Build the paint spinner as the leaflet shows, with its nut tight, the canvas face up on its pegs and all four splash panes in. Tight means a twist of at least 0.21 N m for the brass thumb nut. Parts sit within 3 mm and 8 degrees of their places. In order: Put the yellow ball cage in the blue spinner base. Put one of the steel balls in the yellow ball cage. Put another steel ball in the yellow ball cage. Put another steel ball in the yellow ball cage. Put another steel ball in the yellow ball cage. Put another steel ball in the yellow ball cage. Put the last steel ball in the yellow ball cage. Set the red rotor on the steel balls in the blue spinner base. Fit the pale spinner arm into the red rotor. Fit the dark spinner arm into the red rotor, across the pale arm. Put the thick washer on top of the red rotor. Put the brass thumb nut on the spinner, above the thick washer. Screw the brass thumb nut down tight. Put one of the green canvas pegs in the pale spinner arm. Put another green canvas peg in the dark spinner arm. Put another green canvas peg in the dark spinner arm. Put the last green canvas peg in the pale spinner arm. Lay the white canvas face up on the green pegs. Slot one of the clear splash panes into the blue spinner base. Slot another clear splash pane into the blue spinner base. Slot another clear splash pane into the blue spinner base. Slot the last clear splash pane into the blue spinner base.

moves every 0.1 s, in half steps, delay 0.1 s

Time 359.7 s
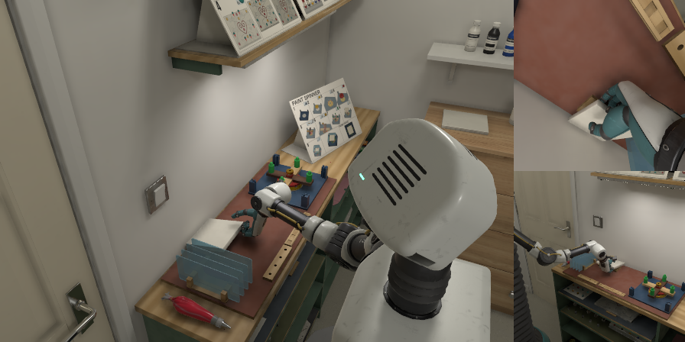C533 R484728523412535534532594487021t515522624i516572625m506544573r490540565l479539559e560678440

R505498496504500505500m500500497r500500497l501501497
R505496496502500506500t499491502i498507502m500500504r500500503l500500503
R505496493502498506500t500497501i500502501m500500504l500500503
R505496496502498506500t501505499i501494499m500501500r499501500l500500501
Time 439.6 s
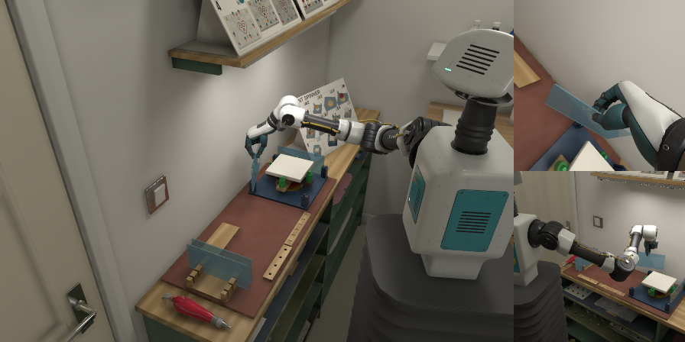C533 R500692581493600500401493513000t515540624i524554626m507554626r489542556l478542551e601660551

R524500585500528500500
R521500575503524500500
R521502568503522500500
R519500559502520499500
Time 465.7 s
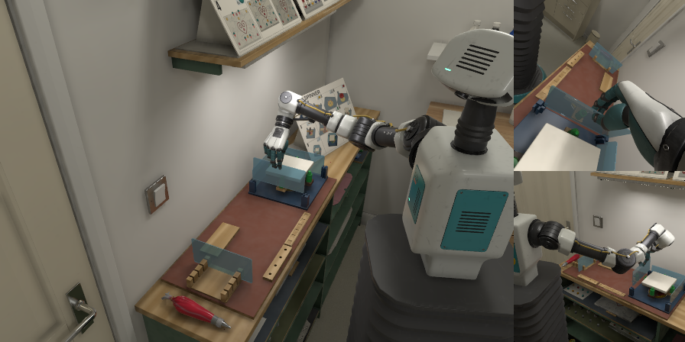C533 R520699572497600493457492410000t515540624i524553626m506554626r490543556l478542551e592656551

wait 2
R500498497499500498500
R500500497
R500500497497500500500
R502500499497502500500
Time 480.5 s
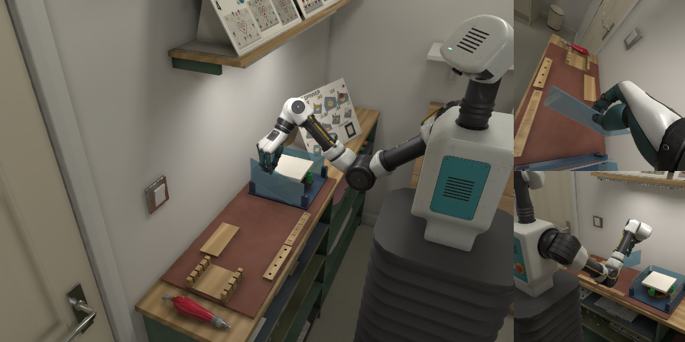C533 R514688550494600496423493437000t515539625i524552626m507553626r490542556l478542551e589682532

R577490556500554500500
R584498561499560498500
R584498561499560498500
R583498560500558500500
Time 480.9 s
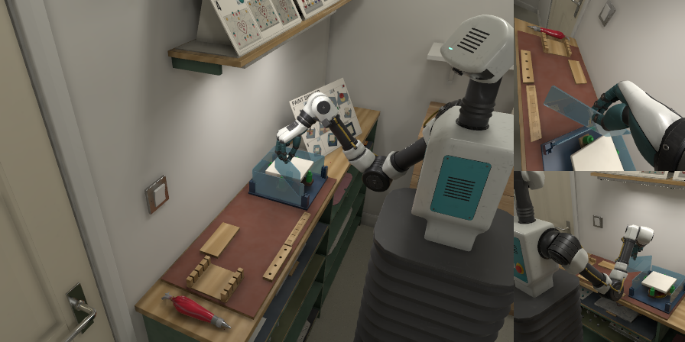C533 R529685563493600498405493471000t515539625i524552626m507553626r490542556l478542551e608688541

R579498558500558500500
R575498553500556500500
R567498549500550500500
R559506543500542500500
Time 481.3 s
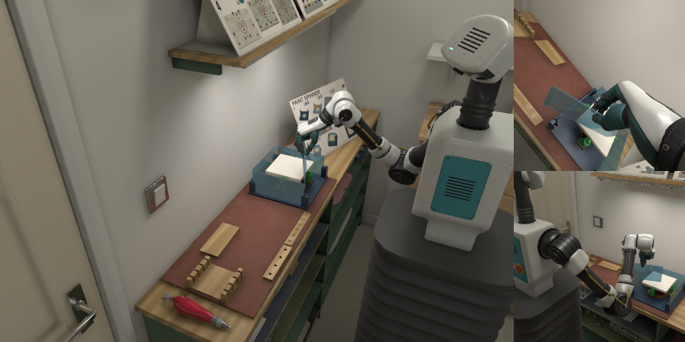C533 R546686576492600501401492513000t515539625i524552626m507553626r490542556l478542551e633688553

R549516536500536500500
R537528527502528499500
R525534519502520499500
R515536509499512498500
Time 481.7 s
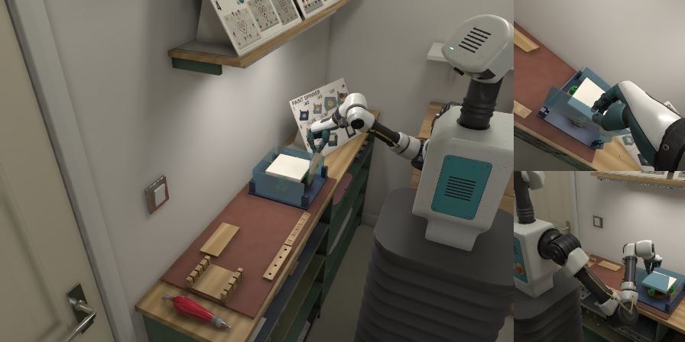C533 R557689584493600503408492538000t515539625i524552626m507553626r490542556l478542551e651682559

R505534503499506498500
R500528500
R499518498
R499506498
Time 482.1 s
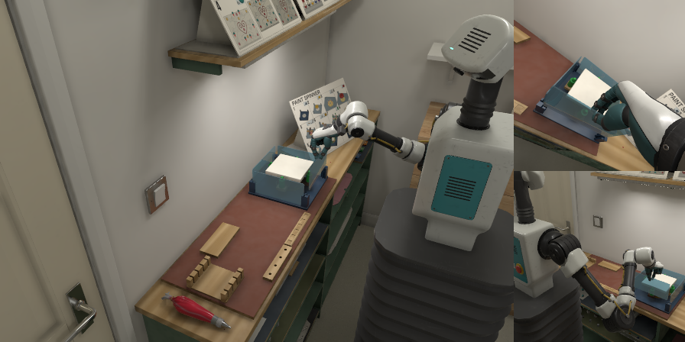C533 R559697586494600502410493544000t515539625i524552626m507553626r490542556l478542551e655684556

hold
R499498496
hold
hold
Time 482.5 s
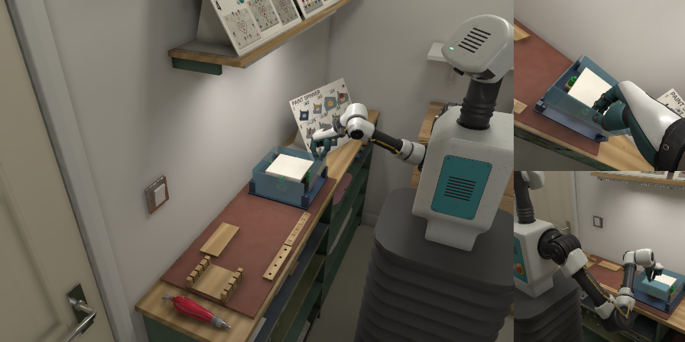C533 R559698586494600503410493544000t515539625i524552626m507553626r490542556l478542551e655684555

hold
hold
hold
R496498498
R494498499
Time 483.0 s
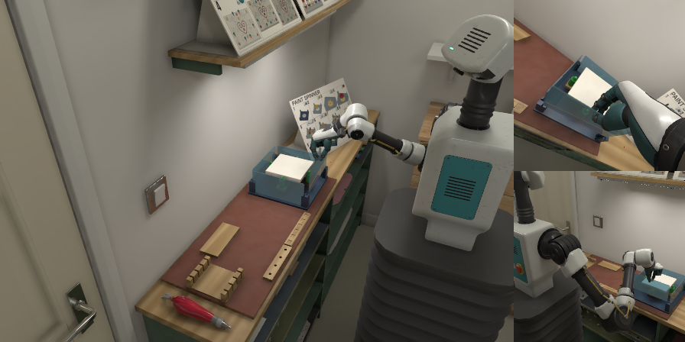C533 R559698586494600503410493544000t515539625i524552626m507553626r490542556l478542551e655684555

hold
R499496498
hold
hold
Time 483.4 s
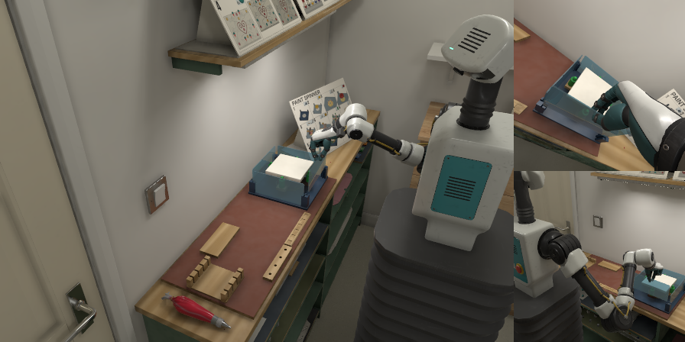C533 R559698586494600503410493544000t515539625i524552626m507553626r490542556l478542551e654685555

hold
hold
hold
R499498498501500502500
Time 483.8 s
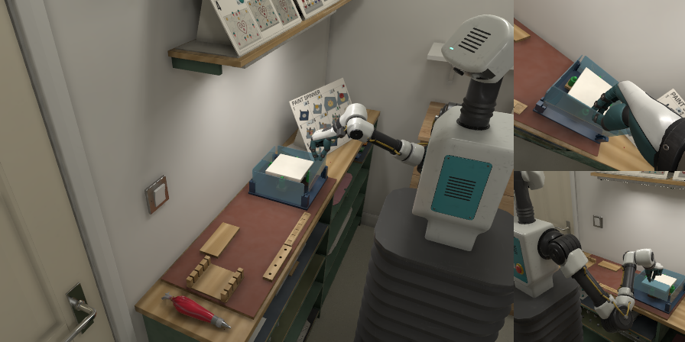C533 R559698586494600503410493544000t515539625i524552626m507553626r490542556l478542551e654685555

R499500498501502502500t502511496m499494496r500501500
R499502498503502500500
R499504498503502500500
R498504497503502500500
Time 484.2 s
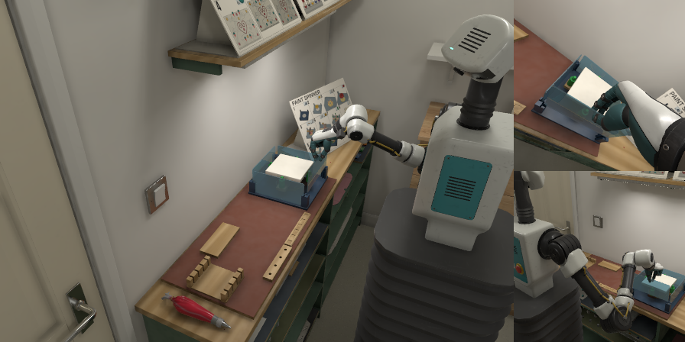C533 R559699586493600504411492544000t515539624i524552626m506552625r490543556l478542551e654685554

R498502497501502502500
R499500498501502502500
R499500498
hold
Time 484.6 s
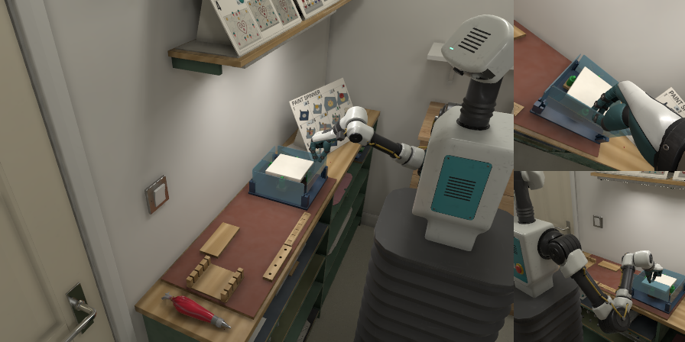C533 R559700586492600505412491546000t515539624i524552626m506552625r490543556l478542551e654687552

hold
hold
hold
hold
R499498498498498501500
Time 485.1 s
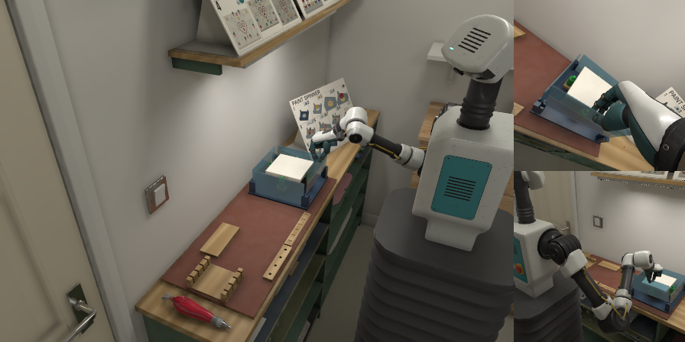C533 R559700586492600505412491546000t515539624i524552626m506552625r490543556l478542551e654687552

R499498498496498501500
hold
R499496498497498500500
Rm500495498
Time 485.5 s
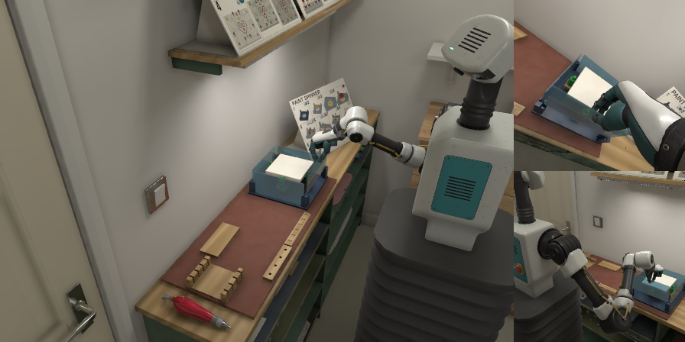C533 R559700586492600503411491545000t515539624i524552626m506552625r490543556l478542551e655686553

R500498497497498500500
hold
R499496498
hold
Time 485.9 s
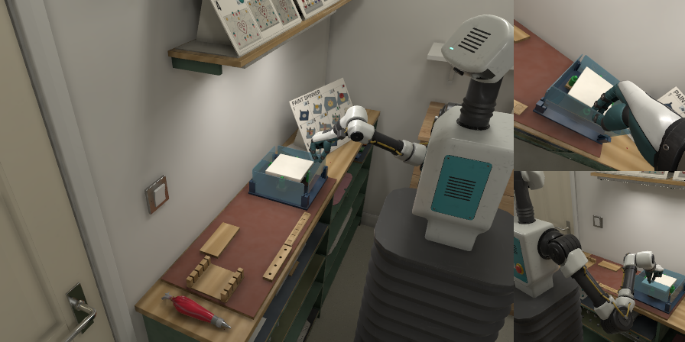C533 R559701586492600501411492544000t515539624i524552626m507553626r490543556l478542551e656684555

hold
hold
hold
R498498497501502502500
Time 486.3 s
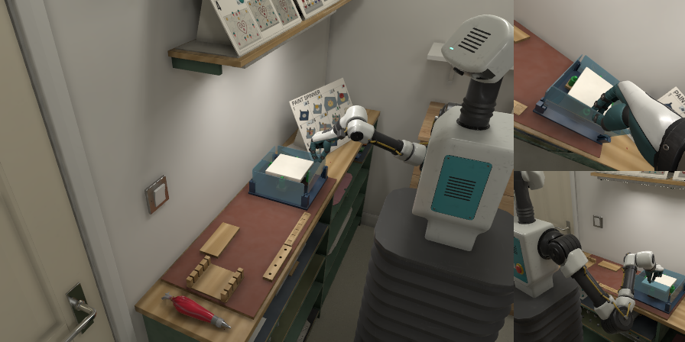C533 R559700586492600501411492544000t515539624i524552626m507553626r490543556l478542551e656684555

hold
hold
R499496498502502499500
R499496498503502500500
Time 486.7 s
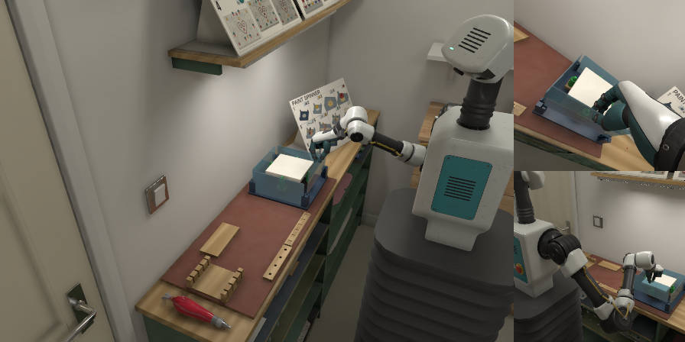C533 R559701586491600502411491545000t515539624i524552626m507553626r490543556l478542551e656685554

R498496497503502500500
hold
hold
hold
